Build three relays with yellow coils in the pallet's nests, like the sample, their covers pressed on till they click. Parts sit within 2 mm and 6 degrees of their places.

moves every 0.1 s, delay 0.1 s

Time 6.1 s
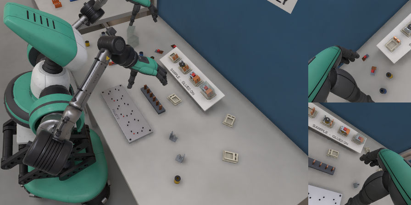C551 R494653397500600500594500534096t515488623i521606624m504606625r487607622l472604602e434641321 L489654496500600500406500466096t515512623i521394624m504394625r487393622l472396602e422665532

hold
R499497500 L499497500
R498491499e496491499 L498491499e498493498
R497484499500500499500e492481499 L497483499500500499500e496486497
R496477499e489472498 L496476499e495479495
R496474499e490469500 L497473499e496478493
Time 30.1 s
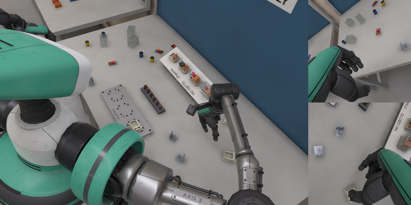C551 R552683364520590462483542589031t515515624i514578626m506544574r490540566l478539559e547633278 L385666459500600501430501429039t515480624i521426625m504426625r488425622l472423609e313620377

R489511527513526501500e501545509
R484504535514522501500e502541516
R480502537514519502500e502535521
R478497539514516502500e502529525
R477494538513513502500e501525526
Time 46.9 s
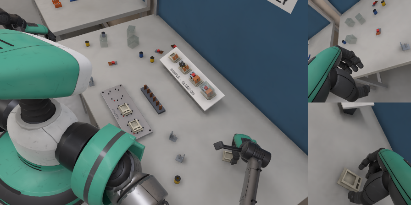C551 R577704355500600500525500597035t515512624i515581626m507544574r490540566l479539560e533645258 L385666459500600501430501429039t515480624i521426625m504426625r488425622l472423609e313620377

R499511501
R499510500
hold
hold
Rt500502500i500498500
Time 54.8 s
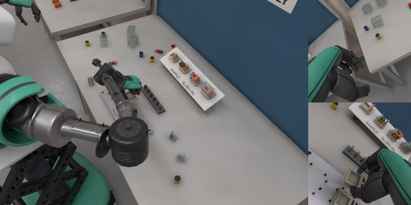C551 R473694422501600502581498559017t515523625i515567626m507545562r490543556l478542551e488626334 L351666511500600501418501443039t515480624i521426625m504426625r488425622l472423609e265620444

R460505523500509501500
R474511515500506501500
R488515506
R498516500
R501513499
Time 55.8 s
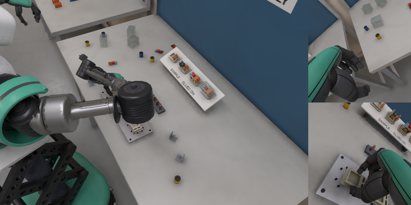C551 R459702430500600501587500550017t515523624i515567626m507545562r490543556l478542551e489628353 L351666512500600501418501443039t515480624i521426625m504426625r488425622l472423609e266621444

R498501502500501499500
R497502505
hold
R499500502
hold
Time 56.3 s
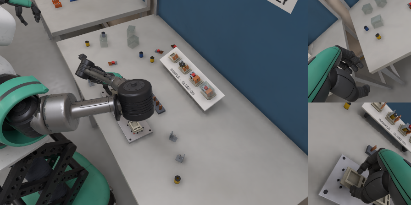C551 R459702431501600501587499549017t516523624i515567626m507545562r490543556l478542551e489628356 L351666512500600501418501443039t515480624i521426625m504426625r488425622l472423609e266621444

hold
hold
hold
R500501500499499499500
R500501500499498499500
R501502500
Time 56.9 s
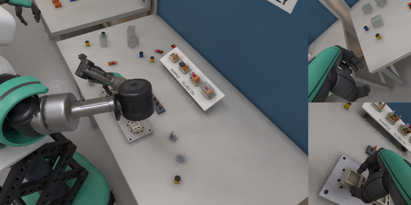C551 R458703431501600500586499550017t516523624i515567626m507545562r490543556l478542551e489628356 L351666511500600501418501443039t515480624i521426625m504426625r488425622l472423609e266621444

R501503500500499500500
R501506500
R500508500e500500502
hold
hold
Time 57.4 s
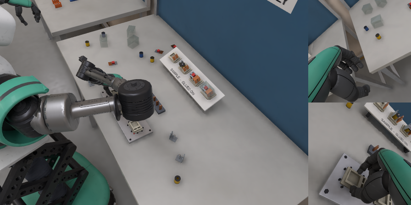C551 R459705431501600500586499551017t516523624i515567626m507545562r490543556l478542551e488628357 L351666511500600501418501443039t515480624i521426625m504426625r488425622l472423609e265620444

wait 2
R500501500t501512498i502488497
Rt500504499i500496499
Rt500499500i500501500
Rt500499500i500501500
Rt500498500i500502500
Rt500498500i500502500
Rt500494500i500507500m500500502r500499501l500499501
Rt500490500i501512500m500499506r500499504l500500503
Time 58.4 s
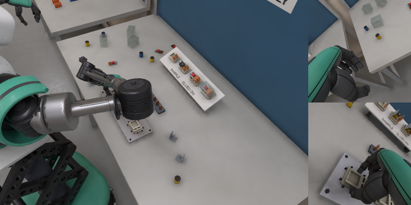C551 R459706431501600500586499551022t515520624i515570626m507545563r490543556l478542551e488629357 L351666511500600501418501443039t515480624i521426625m504426625r488425622l472423609e265620444

Rt500491500i501511499m499500507l501498505
Rt500497500i500504500m499500506r500499507l500499503
Rt500502500i500499500m500500506l501498505
Rr500499505
R500499500r500500502
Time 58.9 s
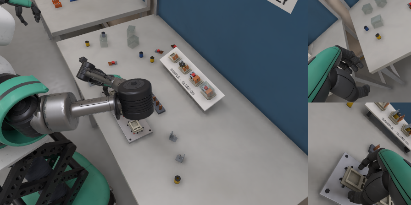C551 R459706431501600500586499551033t515513624i515580626m506544572r490541564l478539557e488629357 L351666511500600501418501443039t515480624i521426625m504426625r488425622l472423609e265620444

R501493499r500500501l500500502
R501487499
R500489499
Rt500501500
hold
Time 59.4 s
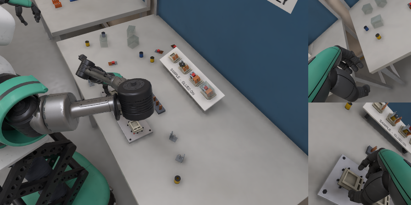C551 R459702431501600500586499551032t515514624i515579625m507544574r490541566l478539560e489627355 L351666511500600501418501443039t515480624i521426625m504426625r488425622l472423609e265620444

hold
Rt500499500i500501500m500500501
Rt499494501i501508501m499501512
Rt499484501i504514501m498510532
Rt500478499i505522499m499538546
Rt500480498i506519498m501559537
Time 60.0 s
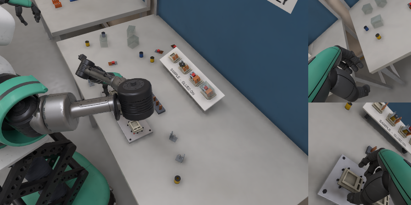C551 R459702431501600500586499551059t515500625i519594626m505555608r490541566l478539560e489627355 L351666511500600501418501443039t515480624i521426625m504426625r488425622l472423609e265620444

Ri505512498m502544518
Rt500494499m501525502
Rm500511500
Rm500507500
R502498499t500507501i500497501m500496500
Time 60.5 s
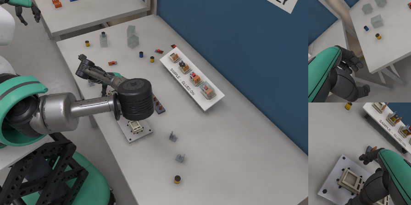C551 R459702431501600500586499551096t515488623i524605625m506606626r490541566l478539560e489627355 L351666511500600501418501443039t515480624i521426625m504426625r488425622l472423609e265620444

R511492493500503500500t500513502i500491501m500489500
R521487486500506500500t500516501i500488500m500489499
R533487476500510500500t500513500i500490499m500489499
R541492468500513500500t500510500i500491500m500488500e500499452
R545495463500515501500t500511500i500488500m500488500e496502448
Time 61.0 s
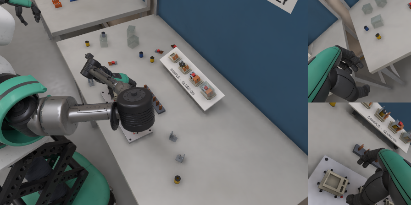C551 R473698420501600501593499538064t515508624i523589625m506587625r490541566l478539560e489627341 L351666511501600501418501443039t515480624i521426625m504426625r488425622l472423609e265620444

R543497463500516501500t500514500i500487500m500488500e494506449
R541497462500516500500t500512500i500489500m500488500e490510454
R540498462500515499500t500499500i500499500m500499500e488511456
R540497461500515499500t500503500i500497500m500498500r500500499l501500499e485510458
R540498460500516500500t500500499m500498500r500500501l501500500
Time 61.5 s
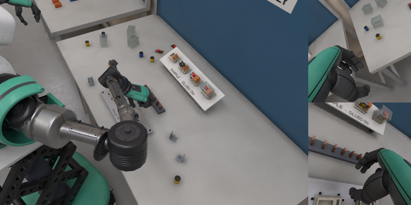C551 R492696403501600501599499514045t515517625i523578625m506577625r490541566l478539560e484631316 L351666511500600501418501443039t515480624i521426625m504426625r488425622l472423609e266621444

R539496459500516500500t500504500i500495500m500495500
R538496457500516500500t500501500i500499500m500499500r500500501
R536496455499516500500t500507499i500497499m500498499r500500499l500500499
R535496453499516500500t500501500i500498500m500499500r500500499l500500499
R533498453500516500500t500503500i500498500m500498500
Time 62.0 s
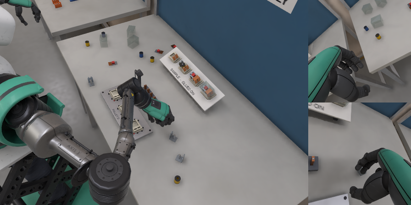C551 R511695381500600501599500486034t515524624i523573625m506573625r490540566l479539559e473637299 L351666511500600501418501443039t515480624i521426625m504426625r488425622l472423609e265620444

R532500452500516500500t500498501m500499501r500500501l500500501e478513477
R530499450499516500500
R528497451499516500500
R524502458500513500500t500499500
R519509470500509499500
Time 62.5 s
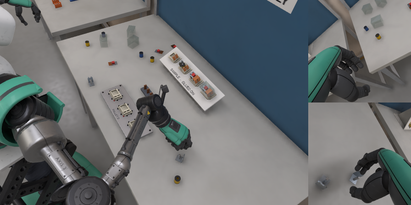C551 R527695355499600501591501459035t515522625i523572625m506572626r490540566l478539560e464642290 L351666511500600501418501443039t515480624i521426625m504426625r488425622l472423609e266620444

R510513483499505499500
R504512494
hold
R500502501500500500500
hold
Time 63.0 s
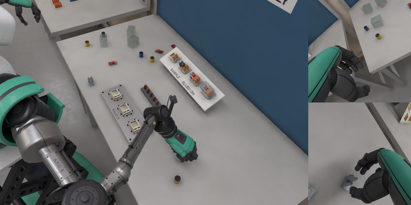C551 R529699352500600501590500456035t515521625i523572625m506572626r490540566l478539560e463642289 L351666511500600501418501443039t515480624i521426625m504426625r488425622l472423609e266620444

hold
R500500500
R500503500
R500509500
R500514499500501500500
R501516499e502501502
R501513499e501502501
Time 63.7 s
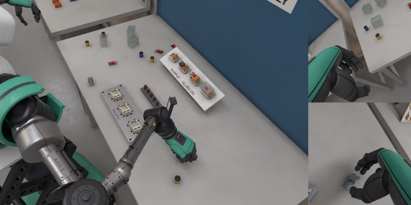C551 R529703352500600500590500456035t515521625i523572625m506572626r490540566l478539560e463642289 L351666511500600501418501443039t515480624i521426625m504426625r488425622l472423609e265620444

hold
hold
hold
Rt500507500i500495500m500494500
Rt500512500i500490500m500488500
Rt500508500m500492500
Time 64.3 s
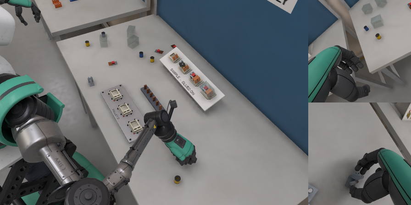C551 R529705352500600501590500456024t515527625i524567625m506566626r490540566l478539560e464642290 L351666511500600501418501443039t515480624i521426625m504426625r488425622l472423609e265620444

Rt501506499i500498500m500497499r500500499l500500499
Rt501506498i500499499m500499498r500500497l501500497
Rt501507498i500497499m500497498
R500498500t500506499m500496499r500500497l501500497
R500493499t500505499r500500497l500500497
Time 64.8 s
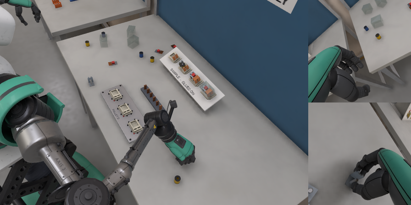C551 R529705352500600501590500456017t515532624i524565625m506563625r490540564l479539557e464642290 L351666511500600501418501443039t515480624i521426625m504426625r488425622l472423609e266620444

R500487499
R500483500r500501497l500501498
R501485501
R500492501
hold
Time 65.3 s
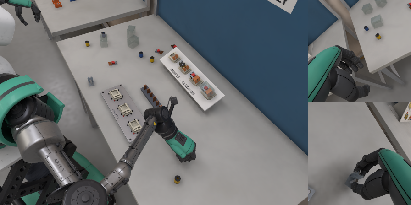C551 R529699352500600501590500456017t515531624i524564625m506563625r490541560l479540554e463642289 L351666511500600501418501443039t515480624i521426625m504426625r488425622l472423609e265620444

hold
hold
R494496506500491500500
R487492513500482500500
R480488520500475500500e486507490
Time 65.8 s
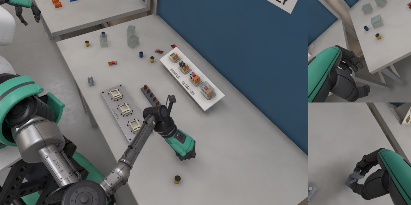C551 R527698354500600500594500466017t515531624i524564625m506563625r490541560l479540554e461643288 L351666511500600501418501443039t515480624i521426625m504426625r488425622l472423609e266620444

R477487523500471500500
R476487525500468501500
R476488526500468501500
R476490526501468501500
R476494525501468501500e491504495
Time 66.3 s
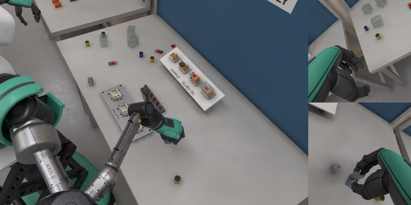C551 R515692367499600500598501519017t515531624i524564625m506563625r490541560l479540554e455644284 L351666511500600501418501443039t515480624i521426625m504426625r488425622l472423609e265620444

R475498524501468501500e492505496
R474499525501468500500e495504498
R474499525501468501500
R474499525501468501500
R475499525501468501500
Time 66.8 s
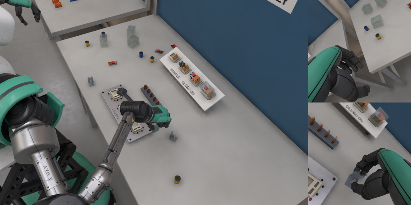C551 R502691380498600500573501569017t515531624i524564625m506563625r490541560l479540554e454645283 L351666511500600501418501443039t515480624i521426625m504426625r488425622l472423609e265620444

R475500526501468501500
R476500525501468501500e514496509
R477499525501468501500e517498512
R477499525501468501500
R477499525501468501500
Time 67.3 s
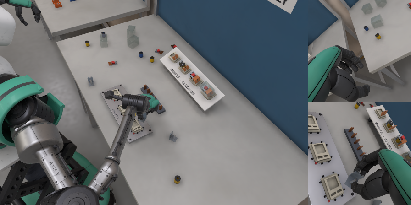C551 R488691394498600499519501598017t515531624i524564625m506563625r490541560l479540554e462642288 L351666511500600501418501443039t515480624i521426625m504426625r488425622l472423609e265620444

R477499524501468501500
R477498523501468501500
R477498523500468501500
R476499523500469501500
R476500523501469501500
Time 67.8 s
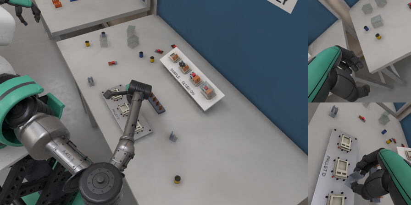C551 R477690405497600498469501595017t515531624i524564625m506562625r490541560l479540554e474636300 L351666511500600501418501443039t515480624i521426625m504426625r488425622l472423609e265620444

R477502522501471501500
R483509516501480501500i499496499m500498499r500501499l500501499
R490517508501490501500
R496518502501497500500
R499514500
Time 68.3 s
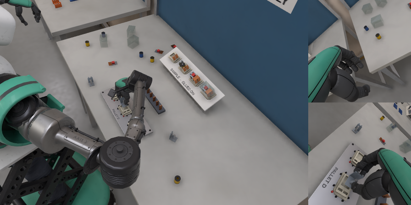C551 R469696411497600499442499582017t515531625i524564625m506563625r490542559l478541553e481633311 L351666511500600501418501443039t515480624i521426625m504426625r488425622l472423609e266620444

R500507500500500500500
R500503500
hold
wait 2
R500500501500499500500
R500501502499499500500
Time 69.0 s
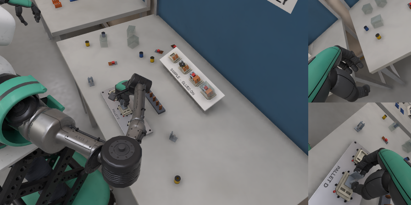C551 R469698412497600499442499581017t515531625i524564625m506563625r490542559l478541553e482634312 L351666511500600501418501443039t515480624i521426625m504426625r488425622l472423609e266620444

R500503501e503496506
R500504500
R500504500
R500505500
R500503500
